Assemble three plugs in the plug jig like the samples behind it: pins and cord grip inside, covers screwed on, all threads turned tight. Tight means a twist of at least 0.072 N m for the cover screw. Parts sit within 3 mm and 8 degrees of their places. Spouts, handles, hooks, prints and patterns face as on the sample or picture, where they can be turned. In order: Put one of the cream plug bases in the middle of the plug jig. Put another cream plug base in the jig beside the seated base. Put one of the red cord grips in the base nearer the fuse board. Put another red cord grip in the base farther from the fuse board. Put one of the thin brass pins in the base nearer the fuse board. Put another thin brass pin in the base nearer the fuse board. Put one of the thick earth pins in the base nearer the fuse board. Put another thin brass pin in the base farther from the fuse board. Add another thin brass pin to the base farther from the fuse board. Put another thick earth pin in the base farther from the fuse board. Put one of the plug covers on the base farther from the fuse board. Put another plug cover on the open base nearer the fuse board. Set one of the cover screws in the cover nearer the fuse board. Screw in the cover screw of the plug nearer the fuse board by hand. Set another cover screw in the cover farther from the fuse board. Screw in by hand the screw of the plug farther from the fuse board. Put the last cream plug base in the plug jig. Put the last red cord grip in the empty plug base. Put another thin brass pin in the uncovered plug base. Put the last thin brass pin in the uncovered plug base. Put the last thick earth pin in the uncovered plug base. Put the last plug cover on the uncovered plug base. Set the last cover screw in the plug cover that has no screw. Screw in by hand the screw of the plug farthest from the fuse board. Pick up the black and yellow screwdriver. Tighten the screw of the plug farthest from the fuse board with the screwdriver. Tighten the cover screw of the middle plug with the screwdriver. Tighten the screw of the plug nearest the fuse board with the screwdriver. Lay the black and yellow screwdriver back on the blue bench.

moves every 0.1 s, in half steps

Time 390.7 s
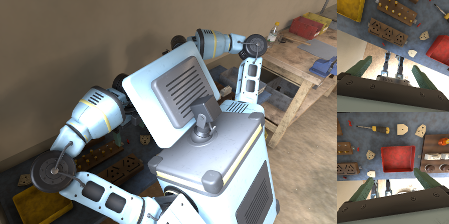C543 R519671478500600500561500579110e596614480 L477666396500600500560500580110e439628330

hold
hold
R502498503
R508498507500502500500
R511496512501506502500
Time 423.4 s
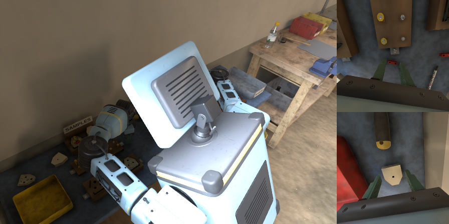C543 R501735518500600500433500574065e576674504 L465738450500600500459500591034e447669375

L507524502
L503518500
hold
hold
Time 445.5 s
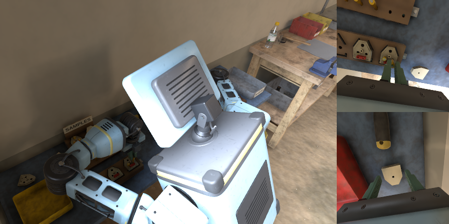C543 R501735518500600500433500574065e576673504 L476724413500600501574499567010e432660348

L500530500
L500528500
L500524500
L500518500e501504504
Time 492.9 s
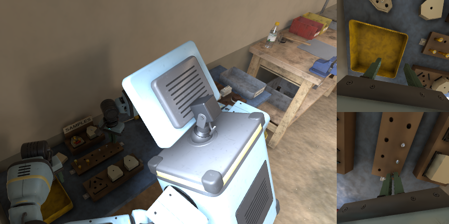C543 R447735444500600500405500531008e519675472 L401720373500600500574500568062e429664300

R507436490e504462505
R524436469e506460508
R542446446e511470512
R553464430e509478508
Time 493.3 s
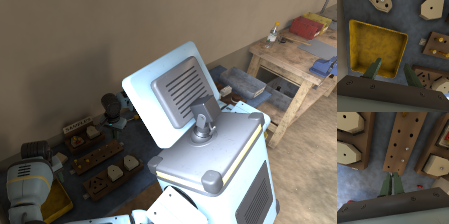C543 R452721437499600500405499531008e520667473 L401720373500600500574500568062e429664300

R557482422e506488505
R558492421e498492497
R558496421e496494495
R553498428e493494490
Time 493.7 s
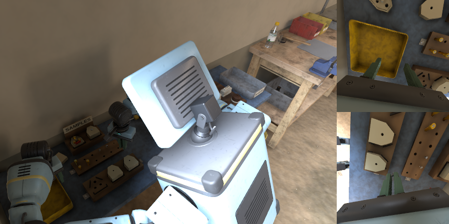C543 R464719420499600500405499531008e521665473 L401720373500600500574500568062e429664300

R544502439
R528508461
R514516482
hold
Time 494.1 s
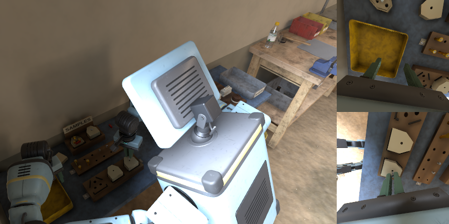C543 R471720411500600500405500531008e519665472 L402720373500600500574500568062e429664300

R500504500
hold
R500500500
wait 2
R500506500
R500512500
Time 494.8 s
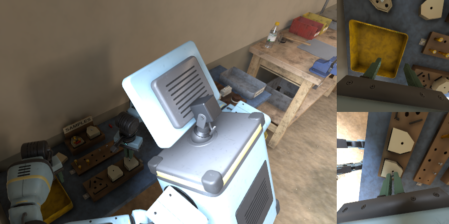C543 R471721411500600500405500531008e519666472 L402720373500600500574500568062e429664300

R500516500
R500516500
R500518500
R499516498
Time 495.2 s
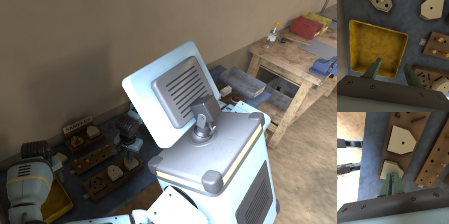C543 R471725411500600500405500531008e519668472 L402720373500600500574500568062e429664300

R499514498
R500510500
hold
hold
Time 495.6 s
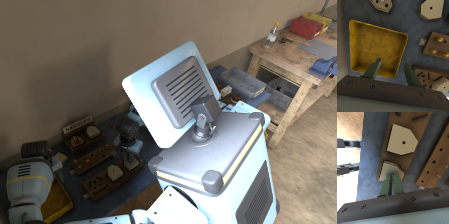C543 R471727411500600500405500531008e519669472 L402720373500600500574500568062e429664300

hold
R500502500500544500500
R500502500500588500500e499494498
R500502500499604498500
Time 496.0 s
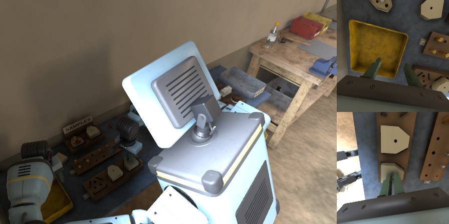C543 R471727411500600500419500559008e519669472 L402720373500600500574500568062e429664300

R500502500499604498500
R500500500500604500500e500498500
R500500500500606500500
R499502498499606498500e499494498
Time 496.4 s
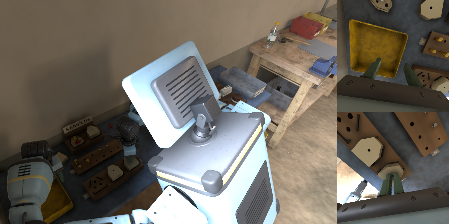C543 R471727411499600500485500599008e519668472 L402720373500600500574500568062e429664300

R499502498499604498500
R499500498499604498500
R500500500500606500500e500496500
R500502500500606500500
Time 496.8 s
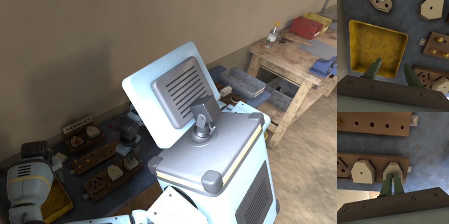C543 R471727411500600500551500586008e519667472 L402720373500600500574500568062e429664300

R499502498500606500500e502490499
R499500498499604498500
R499502498499604498500
R500502500500606500500
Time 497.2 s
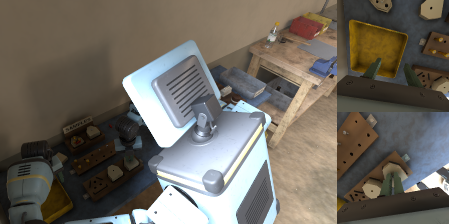C543 R471727411501600500597499525008e519666471 L402720373500600500574500568062e429664300

R500500500500598500510e500492500
R500500500500562500507
hold
hold
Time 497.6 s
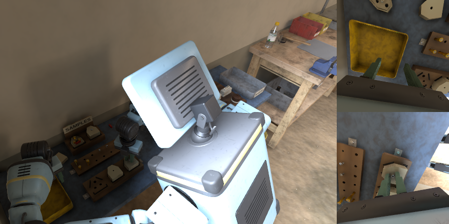C543 R471727411500600500595500468015e519665471 L401720373500600500574500568062e429664300

R500500500500492500500
R500500500500454500500
R499500498500414500500
R500500500498394501500
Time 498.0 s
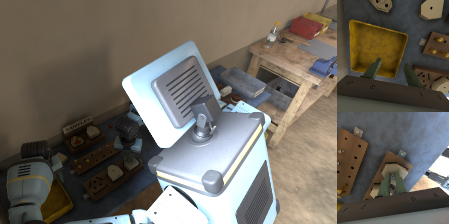C543 R471727411500600500600500501015e519666471 L401720373500600500574500568062e429664300

R500502500498390501500e501500502
R500500500501388502500
R500498500501388502500
R500500500500390500500
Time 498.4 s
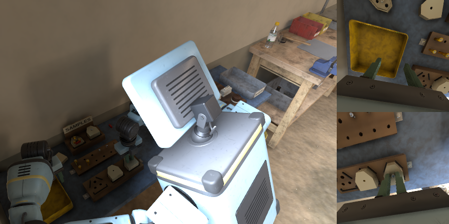C543 R471727411500600500574500567015e519667472 L402720373500600500574500568062e429664300

R498502501500390500500e500502500
R500500500500390500500
R500500500500390500500
R500500500500388500500
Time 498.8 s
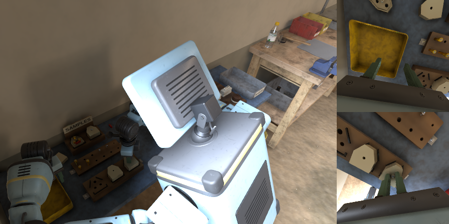C543 R471727411500600500501500600015e519668472 L402720373500600500574500568062e429664300

R500500500501388502500e500498500
R500500500501390502500
R500500500500390500500
R500500500500390500500
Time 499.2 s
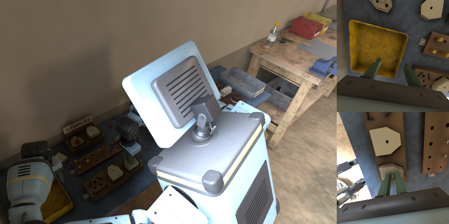C543 R471727411500600500420500560015e519669471 L402720373500600500574500568062e429664300

R500500500500390500500e500500500
R500500500500390500500
R500500500500390500500
R500500500500388500500e501500502
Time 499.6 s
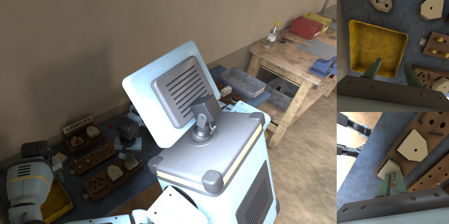C543 R471727411500600500402500483015e519670471 L402720373500600500574500568062e429664300

R500500500498388501500
R500500500498390501500
R500500500500390500500e500500500
R500500500501390502500
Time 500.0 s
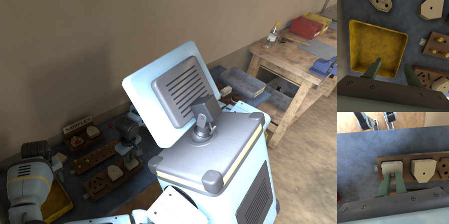C543 R471727411500600500446500416015e519670472 L402720373500600500574500568062e429664300

R500500500500390503500
R500500500500390500500e500500500
R500500500500390500500
R499500498500388500500
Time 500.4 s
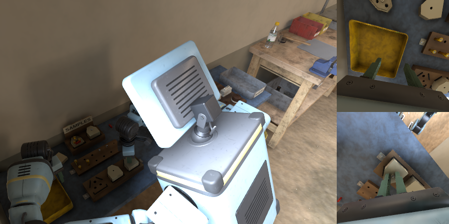C543 R471727411500600500526500403015e519670472 L402720373500600500574500568062e429664300

R500500500500396500500e500500500
R500500500500436500500
R500500500500476500500
R500500500
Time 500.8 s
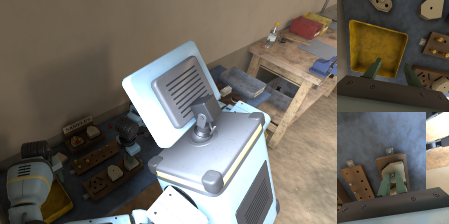C543 R471727411500600500569500427015e519670471 L402720373500600500574500568062e429664300

R500500500498500501485
hold
R500500500500502500500
hold
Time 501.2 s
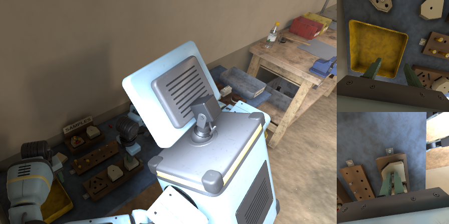C543 R471727411500600500569500428008e519670472 L402720373500600500574500568062e429664300

hold
hold
R500500500500546500500
R500500500500592500500
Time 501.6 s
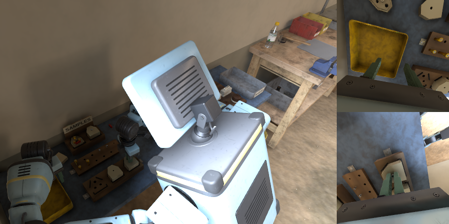C543 R471727411500600500550500413008e519671472 L402720373500600500574500568062e429664300

R500500500500608500500e500496500
R500500500500610500500
R500500500499610498500
R500500500499610498500e499496498
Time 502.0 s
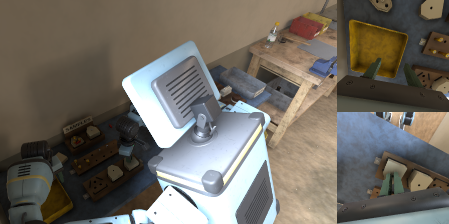C543 R471727411500600500471500404008e519671472 L402720373500600500574500568062e429664300

R500500500502610499500
R499500498502610499500
R499500498499612498500e500496500
R500500497498612501500
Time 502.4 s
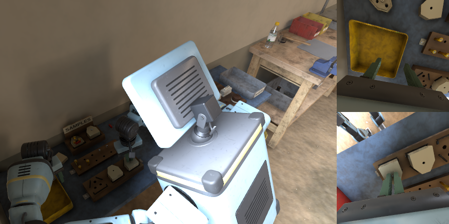C543 R471727411500600500410500457008e519669472 L402720373500600500574500568062e429664300

R500500497500610500500
R500500497499610498500e500498500
R499500498499610498500
R499500498500610500500
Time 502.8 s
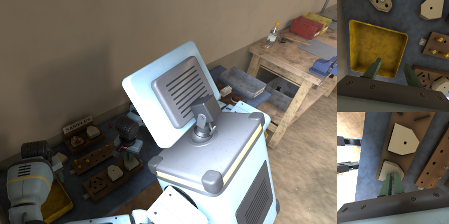C543 R471727411500600500404500527008e519669472 L402720373500600500574500568062e429664300

R499500498500610500500e500496500
R499502498498612501500
R499502498500612500500
R499500498500610500500e500496500
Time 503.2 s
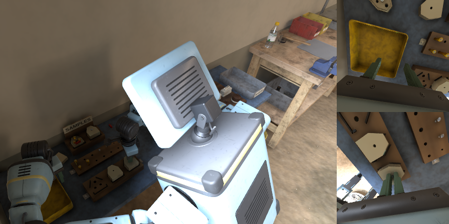C543 R471727411500600501465500594008e519669472 L402720373500600500574500568062e429664300

R499500498500610500500
R499502498498610501500e501496502
R499500498498610501500
R497500500500610500500
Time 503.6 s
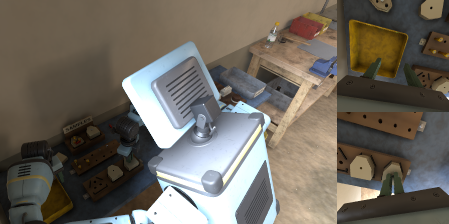C543 R471727411500600500535500594008e519668472 L402720373500600500574500568062e429664300

R497500500499612498500e500496500 L500500500
R499500498500612500500
R499502498500610500500e503490500
R499502498498610501500
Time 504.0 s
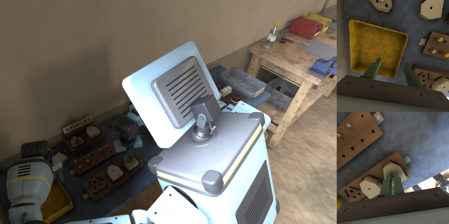C543 R471727411500600500596499528008e519666471 L402720373500600500574500568062e429664300

R500500500498612501500
R500500500500604500510
R498500501500564500507
R500500500500522500500
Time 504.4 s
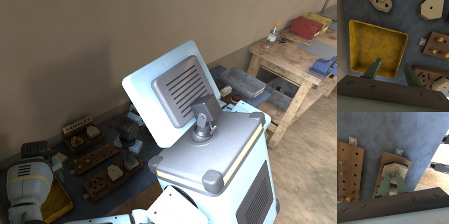C543 R471727411500600500595500468015e519666471 L402720373500600500574500568062e429664300

hold
R500500500500492500500e499492498
R500500500500454500500e499492498
R500500500500414500500
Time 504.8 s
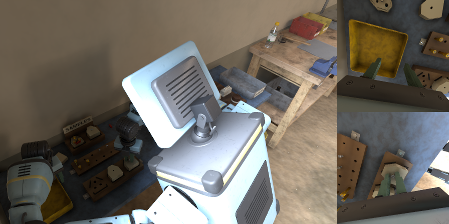C543 R471727411500600500600500491015e519665471 L402720373500600500574500568062e429664300

R500500500500394500500
R500500500500390500500
R500500500500388500500e500502500
R500500500500388500500
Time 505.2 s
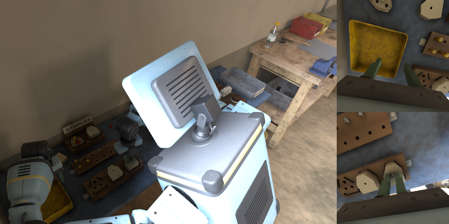C543 R471727411500600500574500567015e519667471 L402720373500600500574500568062e429664300

R500500500500390500500
R500500500500390500500e500502500
R498500501498390501500
R500500500498390501500
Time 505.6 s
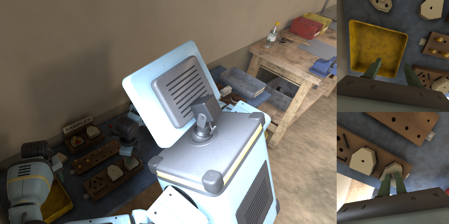C543 R471727411500600500501500600015e519668472 L402720373500600500574500568062e429664300

R500502500501390502500e500500500
R500500500501388502500
R500500500500388500500
R500500500500390500500
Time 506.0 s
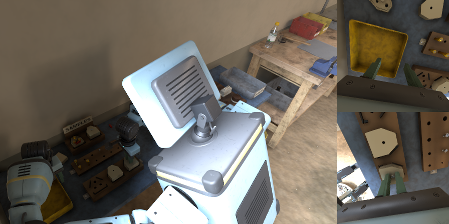C543 R471727411500600500427500568015e519669472 L402720373500600500574500568062e429664300

R500500500500390500500e500498500
R500500500500390500500
R500500500500390500500
R500500500500390500500
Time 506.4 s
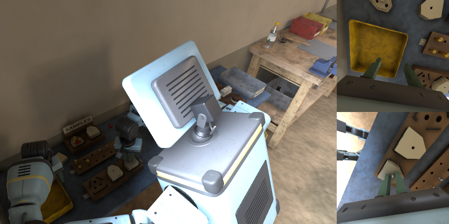C543 R471727411500600500400500503015e519670471 L402720373500600500574500568062e429664300

R500500500500388503500e500498500
R500500500500388503500
R500500500500390500500
R500500500500390500500
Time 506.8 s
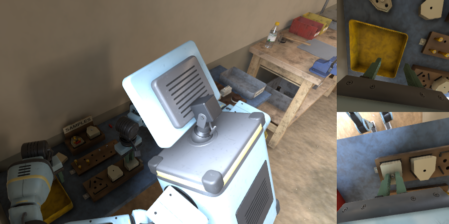C543 R471727411500600500430500428015e519670472 L402720373500600500574500568062e429664300

R500500500500390500500e500498500
R500500500500390500500
R500500500498390501500
R500500500498388501500e501500502
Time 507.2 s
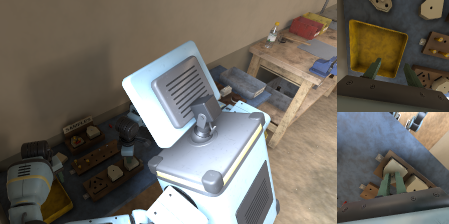C543 R471727411500600500505500400015e519671472 L402720373500600500574500568062e429664300

R500500500501388502500
R500500500501398502500
R500500500500436500500
R500500500500476500500
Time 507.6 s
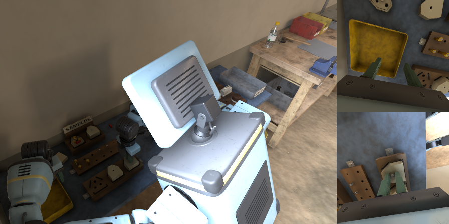C543 R471727411500600500569500427015e519671472 L402720373500600500574500568062e429664300

hold
R500500500500500500485
hold
hold
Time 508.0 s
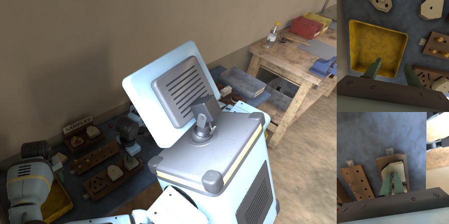C543 R471727411500600500569500428008e519671472 L402720373500600500574500568062e429664300

hold
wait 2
R500500500500546500500e500494500
R500500500500592500500
R500500500500610500500
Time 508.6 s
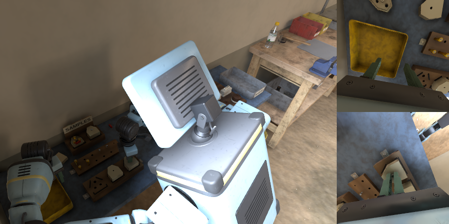C543 R471727411500600500542500409008e519670472 L402720373500600500574500568062e429664300

R500500500500610500500e501498502
R500500500499610498500
R500500500499612498500
R499500498500612500500e500496500
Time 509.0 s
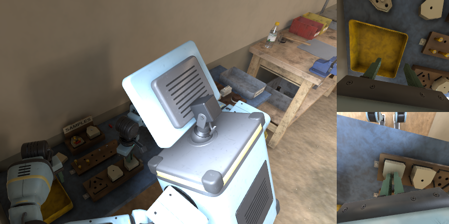C543 R471727411500600500451500413008e519671472 L402720373500600500574500568062e429664300

R499500498500610500500
R500500497500610500500
R500500497499610498500e500496500
R500500497499610498500
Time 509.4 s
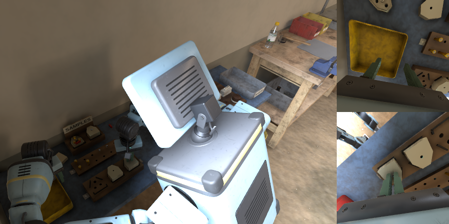C543 R471727411500600500403500476008e519670472 L402720373500600500574500568062e429664300

R499500498500610500500
R499500498500610500500e500496500
R499500498500612500500
R499500498500612500500
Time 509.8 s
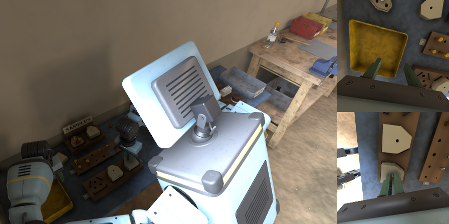C543 R471727411500600501417500556008e519669471 L402720373500600500574500568062e429664300

R499500498498610501500e500496500
R499500498498610501500
R499500498500610500500
R499500498499610498500e499498498
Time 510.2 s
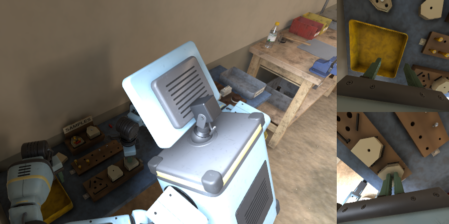C543 R471727411500600501484499599008e519669472 L402720373500600500574500568062e429664300

R499500498500612500500
R497500500500612500500
R497502500498610501500e501496502
R497502500498610501500
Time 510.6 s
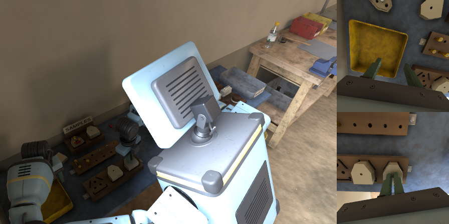C543 R471727411500600500562500578008e519668471 L402720373500600500574500568062e429664300

R497500500500610500500
R497500500500612500500e502490499
R500502500500612500500
R500502500500610500500
